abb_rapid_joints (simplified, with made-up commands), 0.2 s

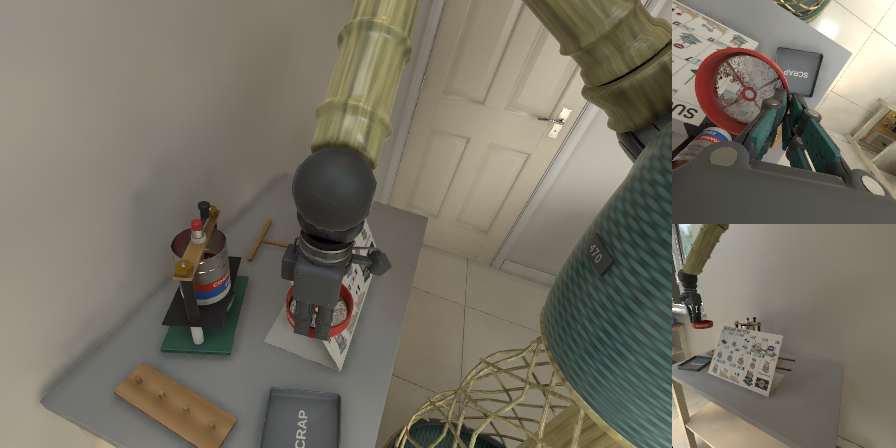R joints 124 6 51 117 -69 -47 87, 541 119 306, 0 0 -100, -8 100 0, 7. Torso joints 798. Base. Camera 488 408 720, 12 -78 -61, -96 -26 14
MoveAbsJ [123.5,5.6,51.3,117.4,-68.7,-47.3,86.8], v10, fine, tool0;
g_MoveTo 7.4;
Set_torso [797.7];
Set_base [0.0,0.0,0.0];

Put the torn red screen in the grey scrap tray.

MoveAbsJ [119.4,-0.2,49.5,115.2,-73.5,-43.6,90.3], v400, fine, tool0;
g_MoveTo 0.0;
Set_base [0.0,0.1,0.0];
